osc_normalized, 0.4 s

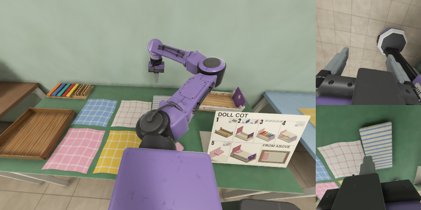R 108 -721 223, 0 0 -100, -100 0 0, 0. L 269 471 352, 0 0 -100, 0 -100 0, 94. Base. Head -86 48. Camera 54 -79 688, 5 -67 -74, -100 -7 0

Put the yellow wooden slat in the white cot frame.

[0.000, 0.000, 0.000, 0.000, 0.000, 0.000, 1.00, 0.000, 0.000, 0.000, 0.000, 0.000, 0.000, -1.00, 0.734, 0.002, 0.007, 0.000, 0.000]
